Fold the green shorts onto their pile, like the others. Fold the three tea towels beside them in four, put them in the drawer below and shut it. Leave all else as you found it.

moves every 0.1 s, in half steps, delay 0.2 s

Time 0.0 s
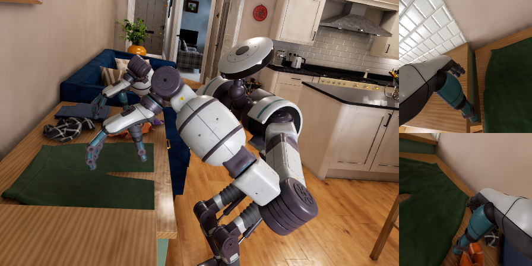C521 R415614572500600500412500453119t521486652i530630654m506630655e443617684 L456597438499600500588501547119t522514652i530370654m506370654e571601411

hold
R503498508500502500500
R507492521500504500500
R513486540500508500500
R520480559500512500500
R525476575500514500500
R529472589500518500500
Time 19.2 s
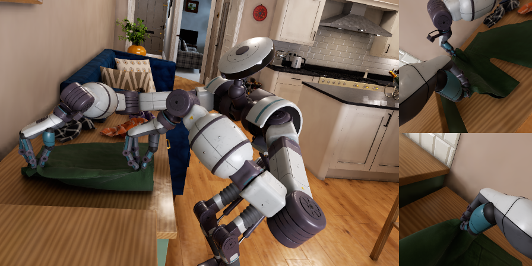C521 R380628476500599488408495462000t521545653i531563655m506562653e425606603 L466610473497599489599501484000t522454654i531434655m504436655e573609412

R494476539494500499500 L488462563494494499500
R493480541494502499500e495496546 L490466564494496499500
R493480541495502497500 L489468566494496499500
R495482542495500497500 L490472569494494499500e422458521
R495486542492500498500 L490476569491494500500e435432519
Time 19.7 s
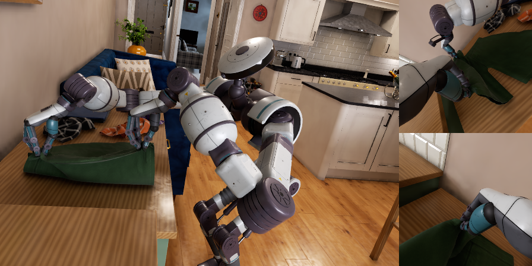C521 R379623485501599483407494463000t521545653i531563655m506562653e423605614 L463601487498599484599500489000t522454654i531434655m504436655e552603416

R494488544492500498500 L490480569491496500500e446414518
R494488544493502496500 L489482571493496501500e446418522
R494492539495502497500 L492486565494496499500e447432525
R494496535495500497500 L492490556496496500500e455436527
R495496527496500498500 L492494543496496500500e470442519
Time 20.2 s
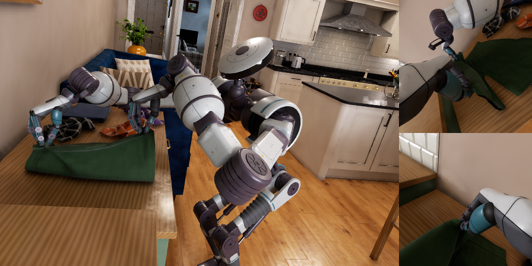C521 R378619496503597477407494464000t521545653i531563655m506562653e423607626 L461595505499597477600499493000t522454654i531434655m504436655e536584422

R497498519 L496498530e481458515
R500498509498500499500 L499498515
hold
R498500499
hold
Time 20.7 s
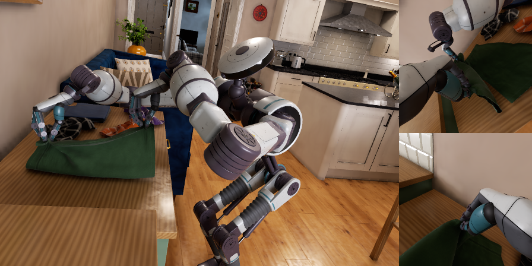C521 R377619501504596474407494464000t521545653i531563655m506562653e424608631 L459594514500597474600499496000t523454654i531434655m504436655e531575426

hold
hold
hold
hold
hold
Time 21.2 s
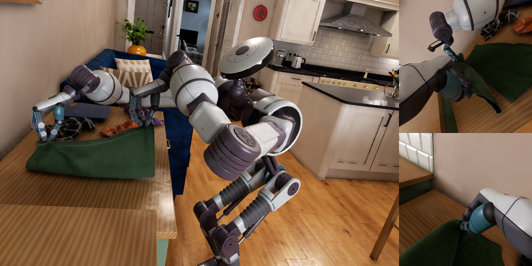C521 R377619501504596474407494464000t521545653i531563655m506562653e424608631 L459594513500597474600499496000t523454654i531434655m504436655e531575426

hold
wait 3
R499500506497500501500 L498500513497498501500e488484510
R498500517494500499500 L496500525494498499500e478466518
R496500530490502497500 L494500544490498497500e465444529
R493502537486502497500 L492502556487498498500e458424544
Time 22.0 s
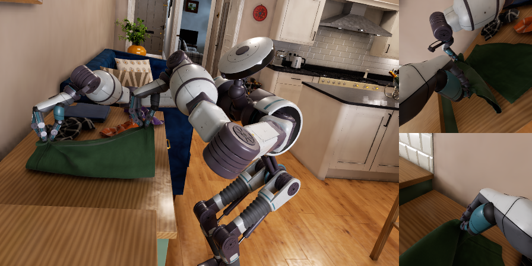C521 R376619502504596472407493464000t521545653i531563655m506562653e424608633 L459594515500596473600499496000t523454654i531434655m504436655e529572427

R492500543484500496500 L491504567485496499500e451406558
R494504548482500495500 L490506573483496498500e448394572
R494506548479500496500 L488510577483496498500e438416583
R492508547479502496500 L488512577483498498500e440426588
R491508545480502495500 L488516572483498498500e444428597
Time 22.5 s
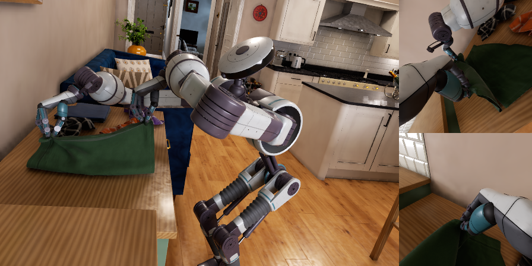C521 R375619513506590456406490467000t521545653i531563655m506561653e427614648 L456596534503591458600496500000t523454654i531434655m504436655e516549444

R493508546482500495500 L489514571483496498500e444442597
R494510544481500497500 L491520572483496498500e439466599
R494514544479502496500 L491526572481498497500i497526488
R492518543480502495500 L489534571480498499500e445478604
R493524541480502495500 L488540568483496498500e453476611
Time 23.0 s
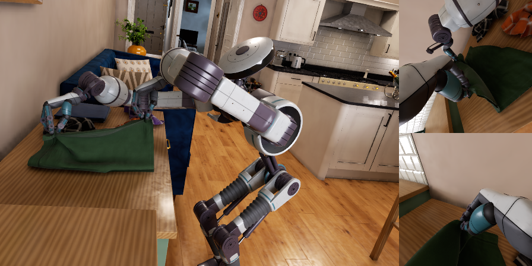C521 R373621523508582443405488470000t521545653i531563655m506561653e434620664 L454601550506583445600495504000t522454654i531434655m504436655e500537469

R494524539479500496500 L490542564483496498500t504460482
R494524539479500496500 L492544561483498498500
R494526535482502495500 L492550556485498499500m503514493
R494526530486502497500 L492552552487498498500
R495526527490500497500 L494550544491498500500i498527487
